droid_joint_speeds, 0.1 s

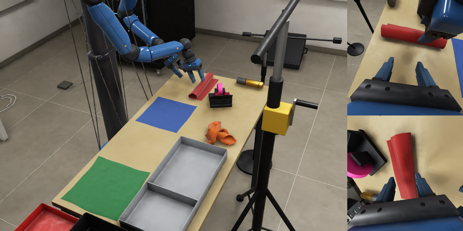R joints -52 16 74 -17 -77 -36, 437 144 65, 36 0 -93, -93 0 -36, 54. L joints -18 -41 113 -26 -31 -144, 314 190 61, 71 0 -71, 0 -100 0, 60. Torso joints 845. Base. Camera 1190 -1476 1165, -40 69 -60, 89 46 -6

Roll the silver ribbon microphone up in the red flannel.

[0.00, 0.03, -0.04, 0.00, 0.00, 0.00, 0.43, -0.02, 0.01, 0.00, -0.01, -0.02, 0.02, 0.37, 0.000, 0.000, 0.000, 0.00]
